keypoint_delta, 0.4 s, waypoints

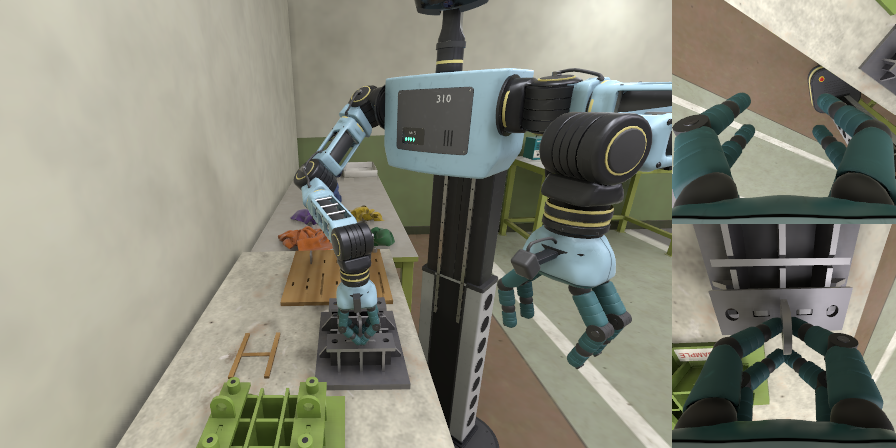R 37 479 600, 6 100 0, 100 -6 -2, 0, tips 18 -7 130, 19 8 131, -19 5 130, -19 -5 130. L 254 272 338, 0 100 0, -48 0 88, 63, tips 19 39 131, 19 -40 131, -19 -40 131, -19 40 131. Base. Camera 583, -1 35 94, 100 3 0

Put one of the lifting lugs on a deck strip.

R500512500496500501505500500t500524485i500461469m500466473r500534473 L500500500502500496498500504t500500500i500500500m500500500r500500500 B500500500
